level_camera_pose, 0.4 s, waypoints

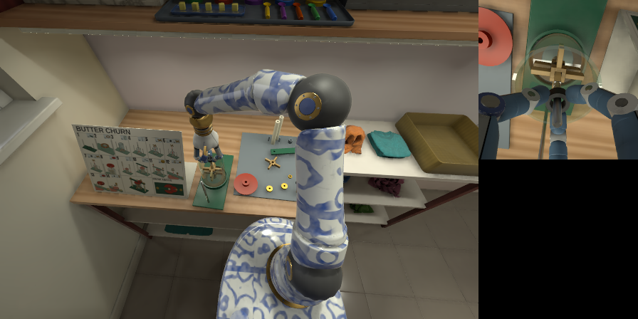R -115 570 416, 0 100 -1, -90 1 44, 19, tips 0 -18 145, 15 8 145, -15 9 145. Base. Camera 737, 0 81 58, 100 0 0
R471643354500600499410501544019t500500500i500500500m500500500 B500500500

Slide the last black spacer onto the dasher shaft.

R471650354499600499410500544004t500504498i494497497m506497497
